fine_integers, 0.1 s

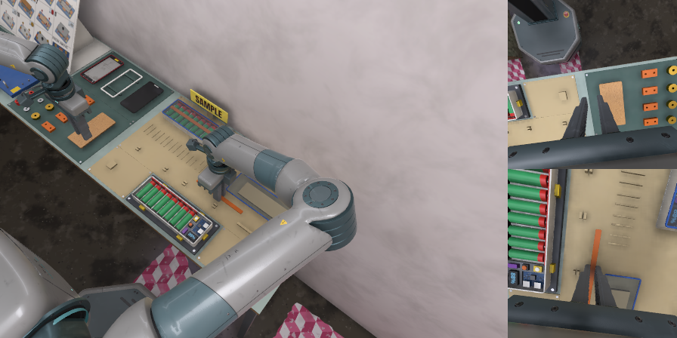R 559 -77 12, 0 0 -100, 100 0 0, 11. L 432 337 90, 0 0 -100, 1 100 0, 22. Base. Camera 174 -385 949, 47 25 -84, 60 -80 9
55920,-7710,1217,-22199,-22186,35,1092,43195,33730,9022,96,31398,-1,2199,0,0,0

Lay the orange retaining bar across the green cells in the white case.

55377,-7240,3724,-22202,-22188,35,604,43193,33741,9019,96,31403,-2,2199,-4,-5,1
